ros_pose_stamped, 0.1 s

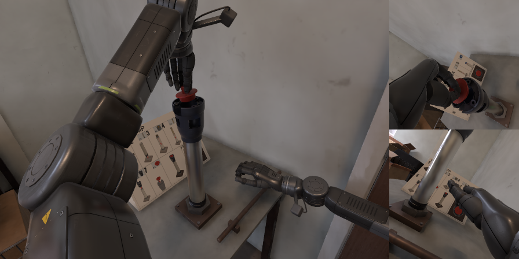R 548 -165 110, 56 44 -70, 64 31 71, 0, tips 65 95 80, 23 80 105, 5 84 111, -14 79 106, -32 68 91. L 617 -16 489, 8 -3 -100, -93 34 -9, 1, tips 12 -38 124, 20 -41 120, 2 -66 128, -12 -50 121, -28 -52 109. Base. Camera 117 183 665, 80 -33 -50, -42 -90 -7
right_pose: {position: {x: 0.5483, y: -0.1653, z: 0.1100}, orientation: {x: 0.464, y: 0.796, z: 0.360, w: 0.143}}
right_gripper: {position: 0.0000}
right_thumb: {thumb_x: 0.0649, thumb_y: 0.0952, thumb_z: 0.0800}
right_index: {index_x: 0.0230, index_y: 0.0803, index_z: 0.1045}
right_middle: {middle_x: 0.0049, middle_y: 0.0841, middle_z: 0.1111}
right_ring: {ring_x: -0.0137, ring_y: 0.0785, ring_z: 0.1060}
right_little: {little_x: -0.0315, little_y: 0.0685, little_z: 0.0910}
left_pose: {position: {x: 0.6171, y: -0.0164, z: 0.4886}, orientation: {x: -0.572, y: 0.819, z: -0.036, w: 0.026}}
left_gripper: {position: 0.0007}
left_thumb: {thumb_x: 0.0116, thumb_y: -0.0381, thumb_z: 0.1237}
left_index: {index_x: 0.0201, index_y: -0.0413, index_z: 0.1199}
left_middle: {middle_x: 0.0018, middle_y: -0.0661, middle_z: 0.1282}
left_ring: {ring_x: -0.0123, ring_y: -0.0501, ring_z: 0.1211}
left_little: {little_x: -0.0280, little_y: -0.0522, little_z: 0.1093}
base: {forward: 0.0000, left: 0.0000, turn_left: 0.000}

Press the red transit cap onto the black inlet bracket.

right_pose: {position: {x: 0.5484, y: -0.1651, z: 0.1099}, orientation: {x: 0.464, y: 0.797, z: 0.359, w: 0.144}}
right_thumb: {thumb_x: 0.0642, thumb_y: 0.0958, thumb_z: 0.0800}
right_index: {index_x: 0.0234, index_y: 0.0810, index_z: 0.1047}
right_middle: {middle_x: 0.0049, middle_y: 0.0845, middle_z: 0.1110}
right_ring: {ring_x: -0.0137, ring_y: 0.0784, ring_z: 0.1059}
right_little: {little_x: -0.0315, little_y: 0.0686, little_z: 0.0910}
left_pose: {position: {x: 0.6142, y: -0.0174, z: 0.4879}, orientation: {x: -0.570, y: 0.819, z: -0.035, w: 0.056}}
left_gripper: {position: 0.0000}
left_thumb: {thumb_x: 0.0246, thumb_y: -0.0661, thumb_z: 0.1112}
left_index: {index_x: 0.0199, index_y: -0.0383, index_z: 0.1183}
left_middle: {middle_x: 0.0055, middle_y: -0.0382, middle_z: 0.1138}
left_ring: {ring_x: -0.0123, ring_y: -0.0500, ring_z: 0.1211}
left_little: {little_x: -0.0279, little_y: -0.0522, little_z: 0.1094}
base: {forward: -0.0001, left: 0.0000, turn_left: 0.000}
